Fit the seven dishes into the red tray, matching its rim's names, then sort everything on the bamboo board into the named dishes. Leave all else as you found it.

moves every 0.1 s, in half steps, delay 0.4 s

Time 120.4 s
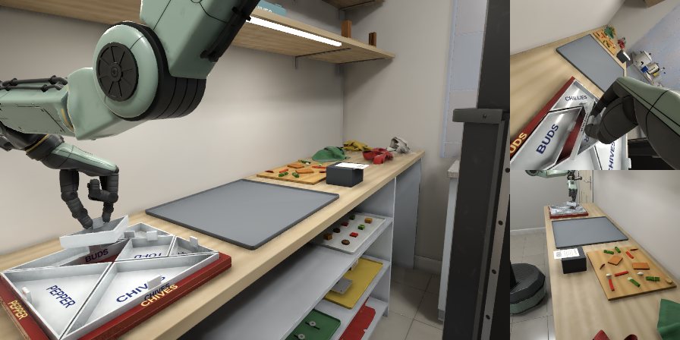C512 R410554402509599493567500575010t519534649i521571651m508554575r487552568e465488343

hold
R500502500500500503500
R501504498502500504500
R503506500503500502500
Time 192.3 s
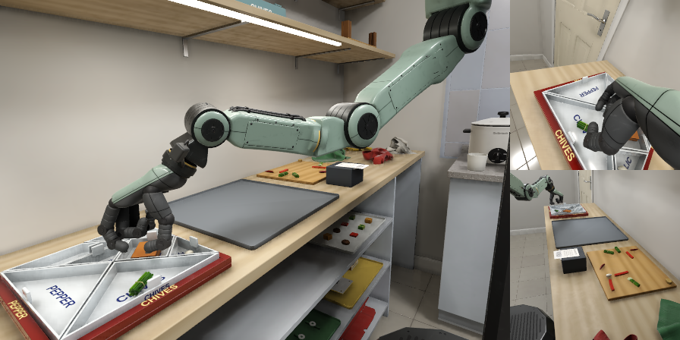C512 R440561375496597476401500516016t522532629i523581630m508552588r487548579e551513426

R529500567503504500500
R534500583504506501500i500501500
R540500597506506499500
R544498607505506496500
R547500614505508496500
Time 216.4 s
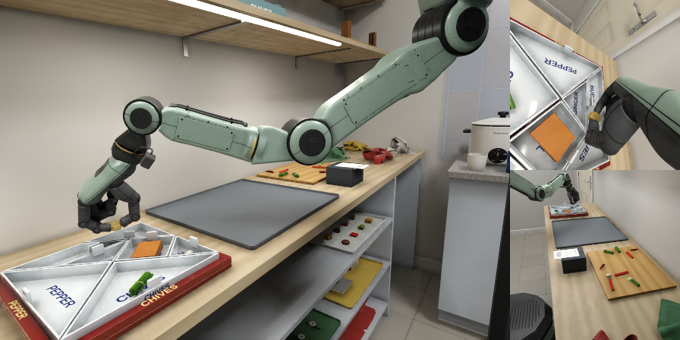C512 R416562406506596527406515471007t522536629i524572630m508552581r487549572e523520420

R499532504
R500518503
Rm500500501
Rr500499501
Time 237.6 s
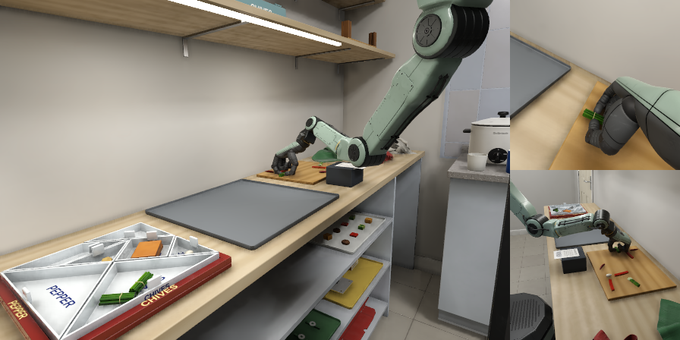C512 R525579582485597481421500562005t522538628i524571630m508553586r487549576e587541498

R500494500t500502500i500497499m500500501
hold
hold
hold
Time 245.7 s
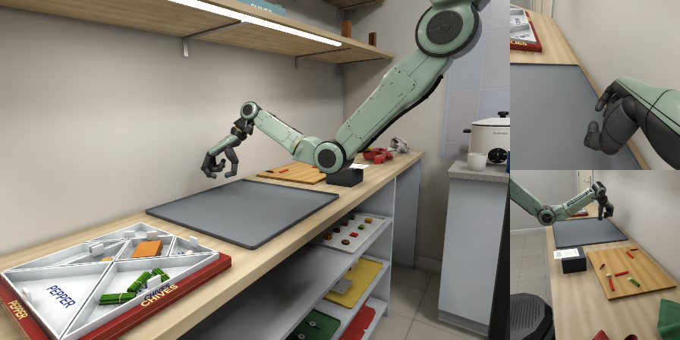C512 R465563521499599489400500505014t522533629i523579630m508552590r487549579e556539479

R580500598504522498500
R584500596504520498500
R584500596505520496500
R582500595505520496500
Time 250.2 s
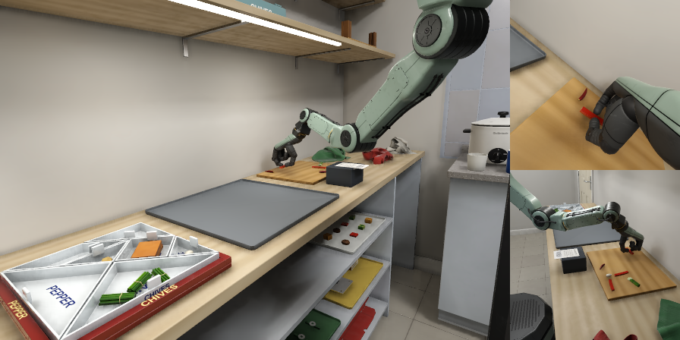C512 R529573602500600500419500559002t523540628i524569630m508553579r487550571e583530508

R458446463499500502500
R432450437496500502500
R415468423496502502500
R407484417493502503500
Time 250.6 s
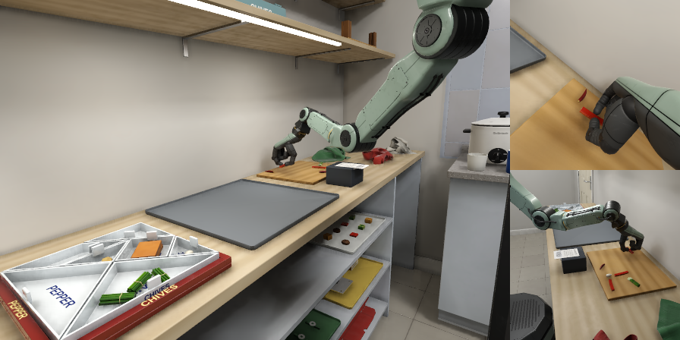C512 R528571602500600500419500559002t523540628i524569630m508553579r487550570e582530508

R405494416493500503500
R406498414495500504500
R406500414495500504500
R406500414495500504500
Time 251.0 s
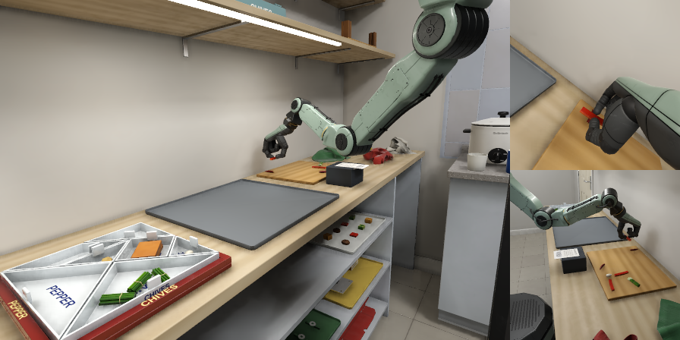C512 R515560589498600499420499560002t523540628i524569630m508553579r487550570e576533502

R404500415495500504500
R405500416495500504500
R409500414495500504500
R410500412495502504500
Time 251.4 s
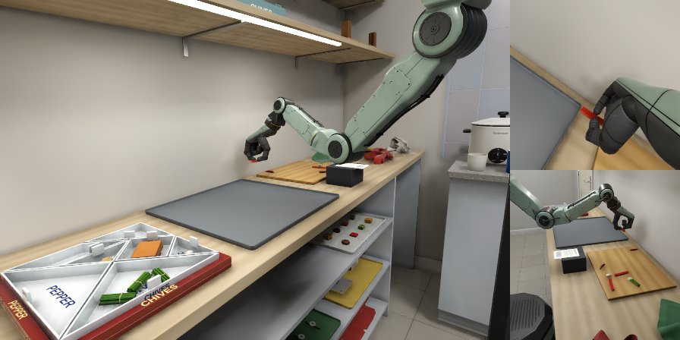C512 R494560570496600495420500560002t523540628i524569630m508553579r487550570e567536493

R411500410495502504500
R414500407497500505500
R418500405497500505500
R421500400495500504500
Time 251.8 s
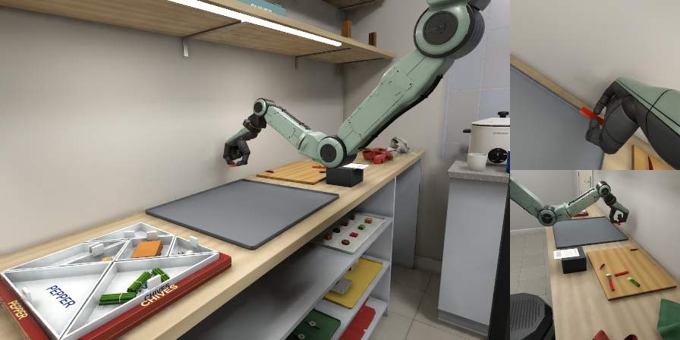C512 R473560551494599491420500560002t523540628i524569630m508553579r487550570e558537485

R425498398495500504500
R430498394497502505500
R434500392495502507500
R438500390494500505500
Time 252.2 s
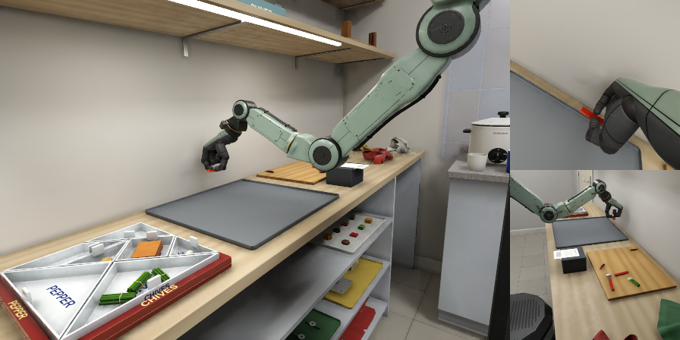C512 R453560530491599488421500561002t523540628i524569630m508553579r487550570e550537476

R444500389495500504500
R449500385495502504500
R454502382495502504500
R457500381497500505500
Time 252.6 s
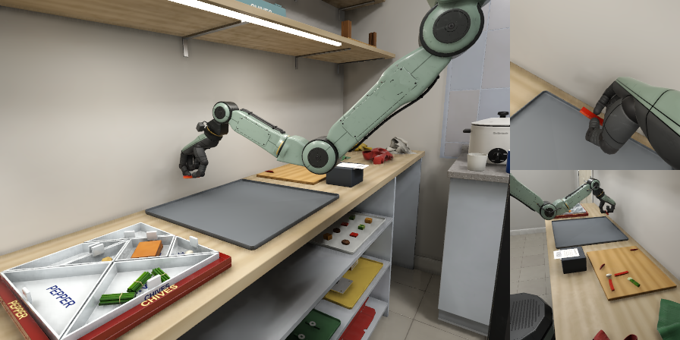C512 R437560506488598485422500562002t523540628i524569630m508553579r487550570e543536465

R462500380497500505500
R466500378495500504500
R472500377495502504500
R477500376495502504500
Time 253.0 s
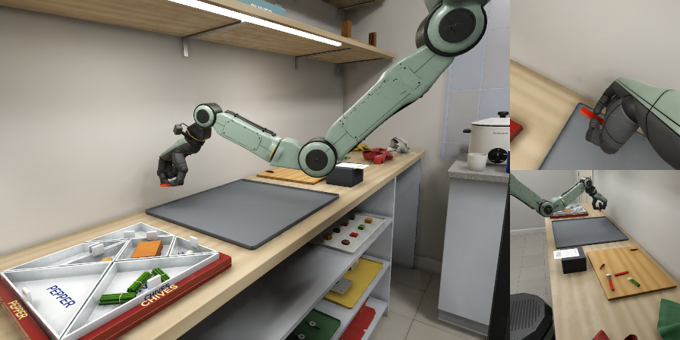C512 R425560481485597481422500563002t523540628i524569630m508553579r487550570e538536454

R481500374495500504500
R484498374495500504500
R486500375495500504500
R486500375495500504500
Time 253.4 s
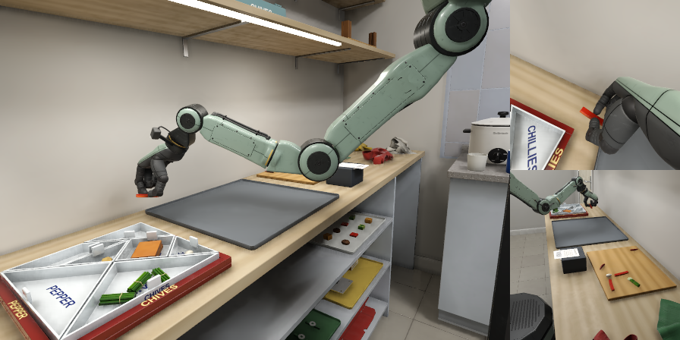C512 R417560453482596478423500563002t523540628i524569630m508553579r487550570e535535442

R486500375495502504500
R487500373497502505500
R487500373497500505500
R487500376495500504500
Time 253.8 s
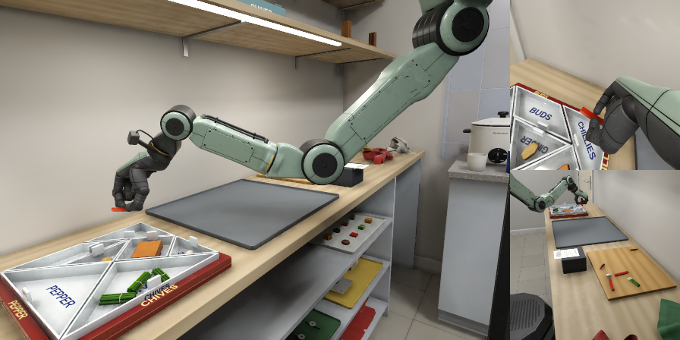C512 R414560425479595475423500564002t523540628i524569630m508553579r487550570e533534429

R487498380495502504500
R488504389495502504500t500503500i501496498m500500499
R493522417497500505500
R497540449
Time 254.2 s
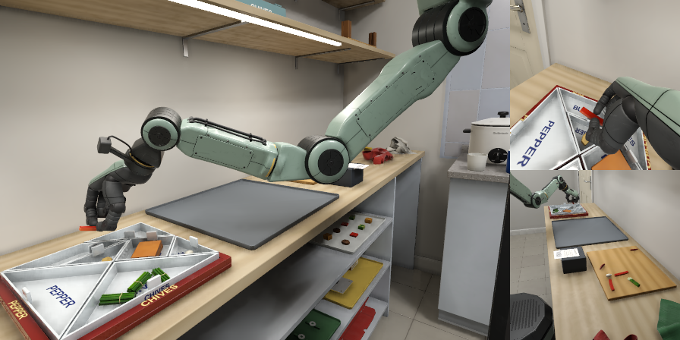C512 R410560397476593472424500565002t523540628i524569630m508553579r487550570e531529416

R498552479
R500556497
R500548503
R500534503
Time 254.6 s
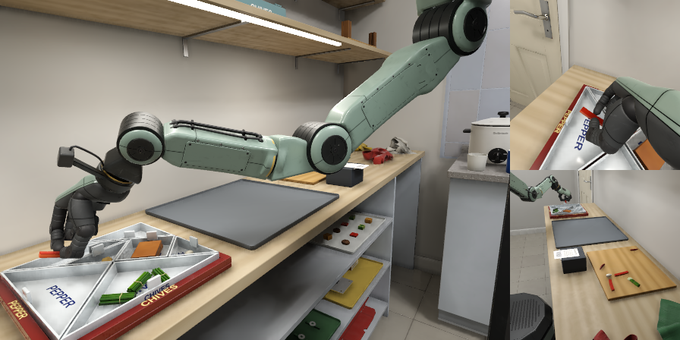C512 R408562373474592470424500565002t523540629i525568630m508553579r487550570e528521404

R500516500
hold
hold
R500500503
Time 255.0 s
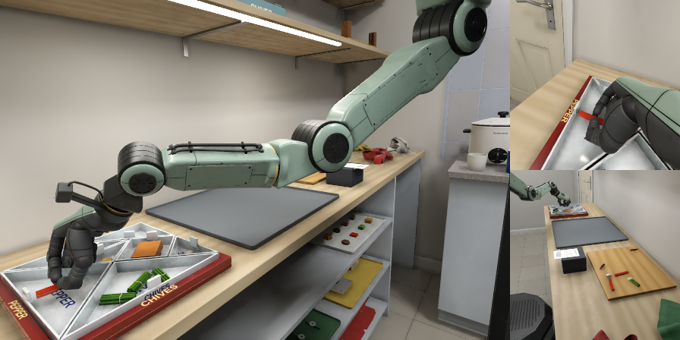C512 R407573370473591470424500565001t522540629i525568630m508553578r487550570e528520403

hold
hold
hold
R502500501
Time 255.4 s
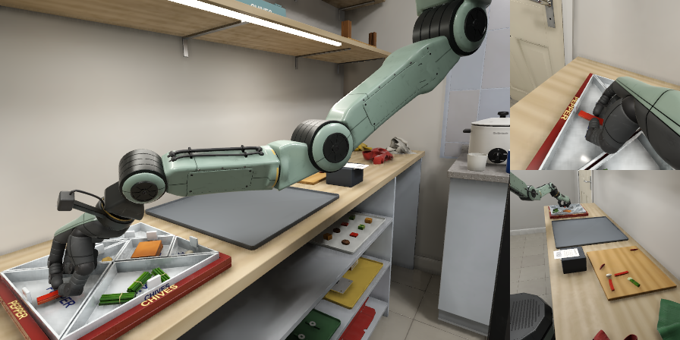C512 R407575370473591469424499565001t522540629i525568630m508553578r487550570e528520402

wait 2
Rt500504498i500497499
hold
Rt500502499i500499500
R500498500t501500500i500500499
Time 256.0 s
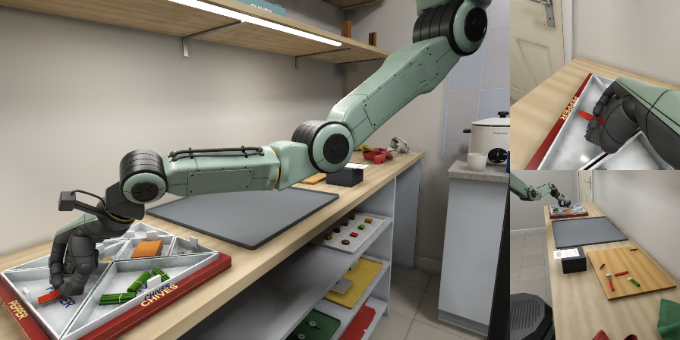C512 R407576370473591470424499565001t522540629i525568630m508553578r487550570e528521403

R500496500t500499500
Rt500498500i500501499
R502484501i500502500
R502460501t500497500i500505501m500499503r500499503
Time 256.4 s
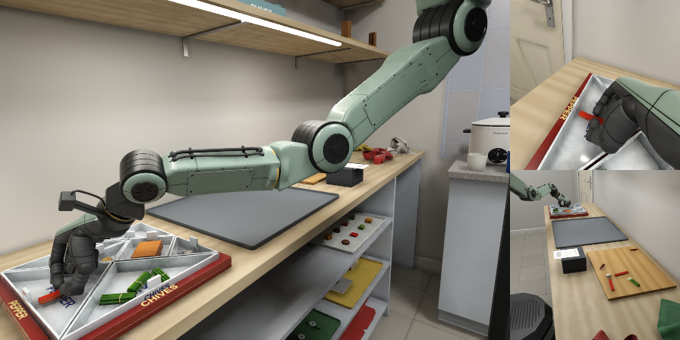C512 R407576370473591470424499565001t522541629i524568630m508553578r487550570e528521403

R500442500t500494500i499508501m500499507r500499506
R500432500i499508500m500500507r500499507
R502436514t500497500m500500507r500499506
R506448536501500498500i499503500
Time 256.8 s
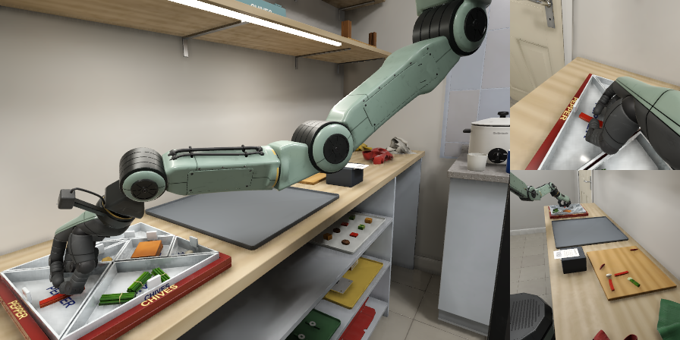C512 R407574370473591470424499565003t522539629i525569629m508553578r487550570e529521403

R513468568502502497500m500500503
R518486599502502497500r500500501
R523498617502500497500
R524502625502500497500
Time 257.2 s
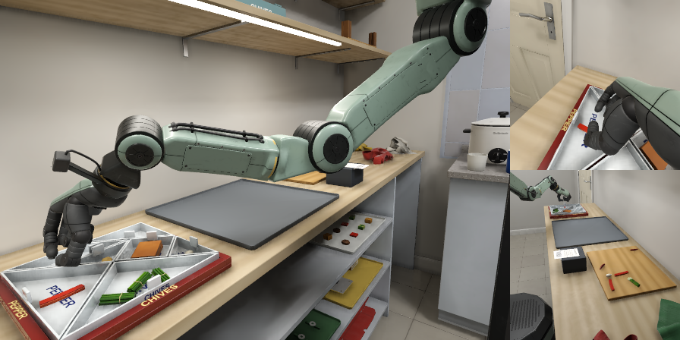C512 R408560371473591470424499565012t522534629i524578630m508553586r487549577e528521403

R525502628503502495500
R523502627503502495500
R524500625503500495500
R525500628505502496500
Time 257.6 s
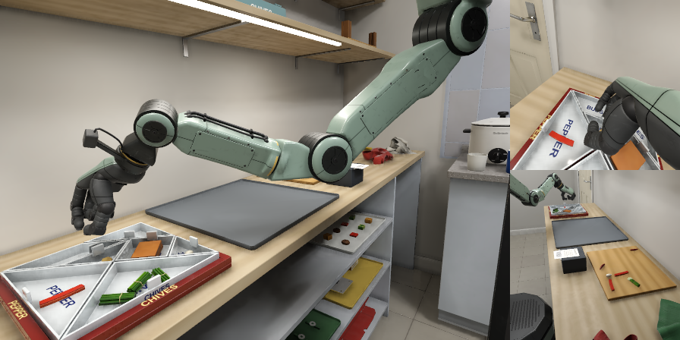C512 R412556391474592471425499566013t522534629i523579630m508552589r487548579e532529413

R524500629504502498500
R525500628503502495500
R524500625503502495500
R524500625504502498500
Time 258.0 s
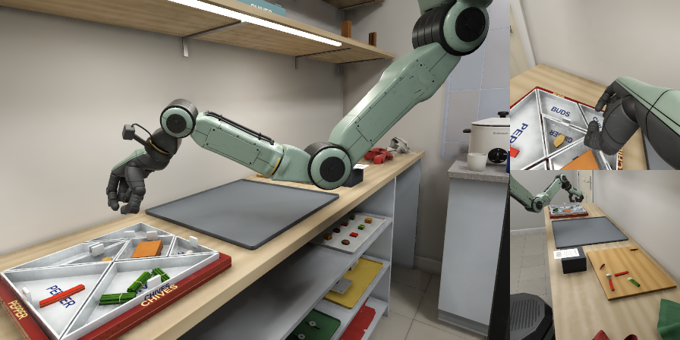C512 R416556416476593473425500567013t522534629i523579630m508552589r487548580e535536426

R527500624505502496500
R531498625
R537498621502502497500
R541500619503502495500
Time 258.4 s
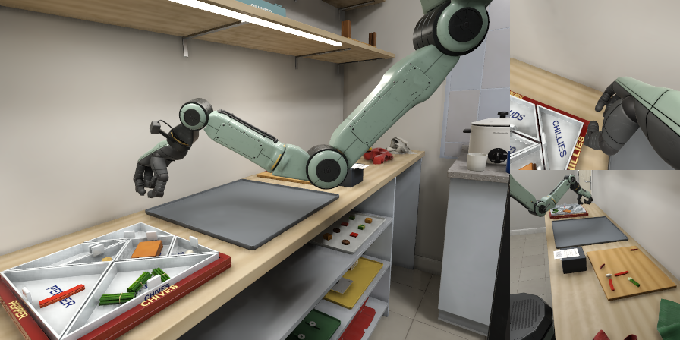C512 R423556448479595477426500568013t522534629i523579630m508552589r487548580e538539439

R544500617505502496500
R550500616505502496500
R556500615505502496500
R561500612505502496500
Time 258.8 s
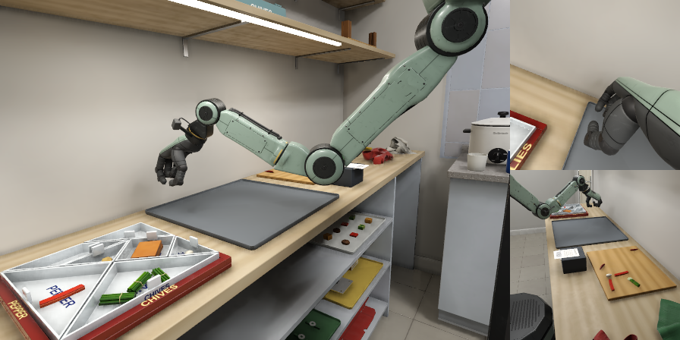C512 R430556475480596479427500568013t522534629i523579630m508552589r487548580e541540451

R566500608
R570500606502502497500
R575500602503502495500
R580500598505502496500
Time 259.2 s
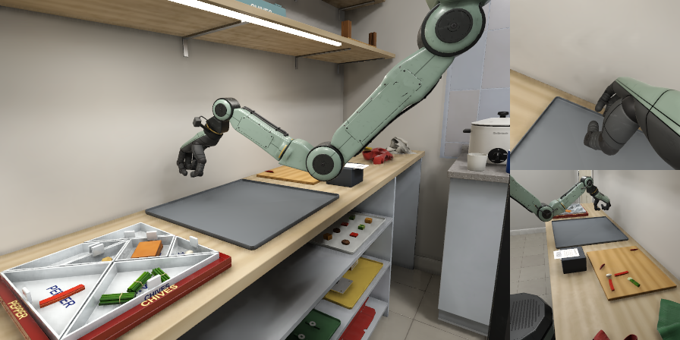C512 R441556502483597482428500569013t522534629i523579630m508552589r487548580e546540462

R584500596505502496500
R587500591503502495500
R591498586503502495500
R595498584503502495500
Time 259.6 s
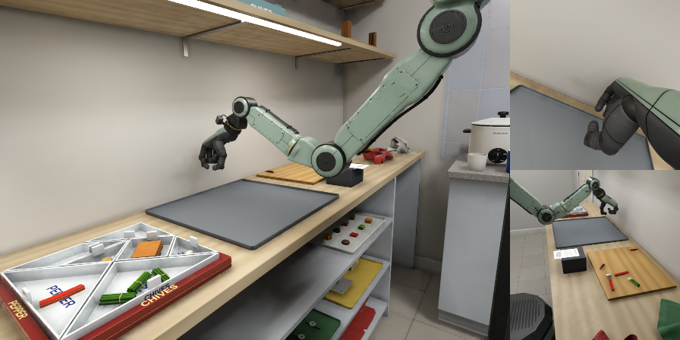C512 R456556525485598485429500570013t522534629i523579630m508552589r487548580e552541472

R600500580503502495500
R602500577505502496500
R604500571
R607500566502502497500
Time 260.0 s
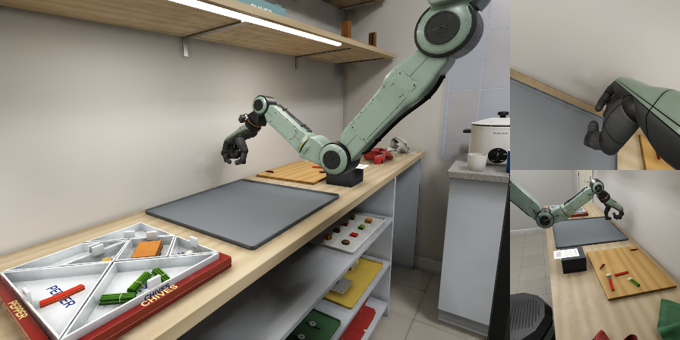C512 R476556546488599488429500571013t522534629i523579630m508552589r487548580e561541481

R610500563503502495500
R611500561503502495500
R612500560503502495500
R613500558
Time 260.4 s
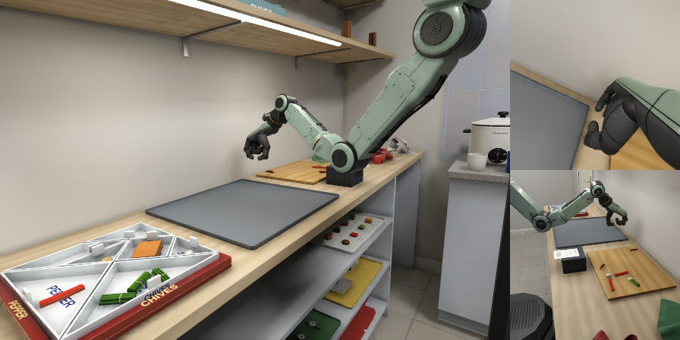C512 R499556563490599491430499572013t522534629i523579630m508552589r487548580e571542488

R612500557502502497500
R613500558503502495500
R614500556503502495500
R614500556503502495500
